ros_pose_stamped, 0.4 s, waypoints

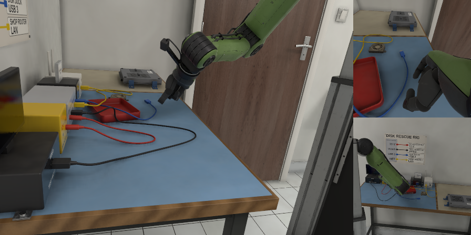R 276 -468 50, 33 -31 -89, -76 -64 -6, 15, tips 17 25 106, 17 68 107, 6 44 74, -10 40 66. Base. Camera 756 124 268, -64 -69 -33, -75 65 10
pose: {position: {x: 0.2765, y: -0.4678, z: 0.0501}, orientation: {x: 0.879, y: -0.416, z: 0.223, w: 0.072}}
gripper: {position: 0.0155}
thumb: {thumb_x: 0.0172, thumb_y: 0.0254, thumb_z: 0.1061}
index: {index_x: 0.0173, index_y: 0.0678, index_z: 0.1074}
middle: {middle_x: 0.0065, middle_y: 0.0440, middle_z: 0.0743}
ring: {ring_x: -0.0103, ring_y: 0.0401, ring_z: 0.0656}
base: {forward: 0.0000, left: 0.0000, turn_left: 0.000}

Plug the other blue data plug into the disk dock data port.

pose: {position: {x: 0.2760, y: -0.4672, z: 0.0502}, orientation: {x: 0.879, y: -0.416, z: 0.223, w: 0.071}}
gripper: {position: 0.0153}
thumb: {thumb_x: 0.0172, thumb_y: 0.0252, thumb_z: 0.1062}
index: {index_x: 0.0173, index_y: 0.0680, index_z: 0.1074}
middle: {middle_x: 0.0065, middle_y: 0.0441, middle_z: 0.0744}
ring: {ring_x: -0.0103, ring_y: 0.0401, ring_z: 0.0657}
base: {forward: -0.0003, left: 0.0000, turn_left: -0.148}
